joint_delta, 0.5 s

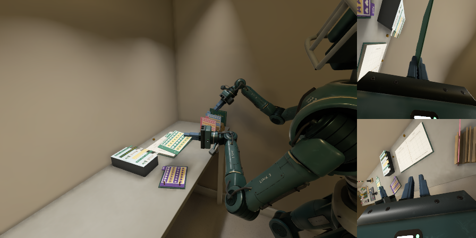R joints 55 26 -20 88 -120 90 31, 610 -176 231, 48 50 -72, 12 -85 -51, 14. L joints 32 15 -51 103 -55 -87 -7, 567 165 176, 86 51 3, -13 17 98, 2. Torso joints 362. Base. Camera 67 713 510, 67 -67 -31, -72 -70 -5

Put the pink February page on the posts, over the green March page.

R462571397595252486560500 L512390567260438379628498 B500500500
